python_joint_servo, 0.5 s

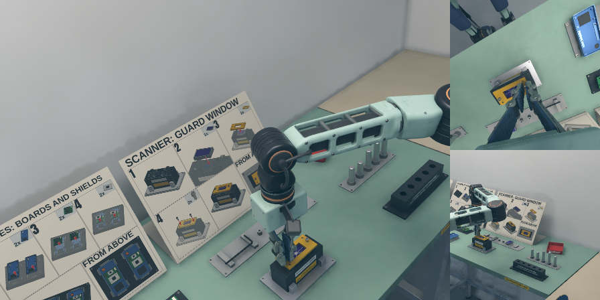R joints 41 80 96 110 101 -92 -101, 471 113 99, 1 0 -100, 14 99 0, 7. Torso joints 368. Camera 27 461 793, 71 -41 -57, -59 -79 -16
arm.servo_j([0.713, 1.404, 1.683, 1.928, 1.759, -1.612, -1.768])
arm.gripper.move(0.007)
torso.move(0.368)

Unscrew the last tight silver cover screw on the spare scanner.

arm.servo_j([0.701, 1.451, 1.717, 1.922, 1.728, -1.670, -2.659])
arm.gripper.move(0.000)
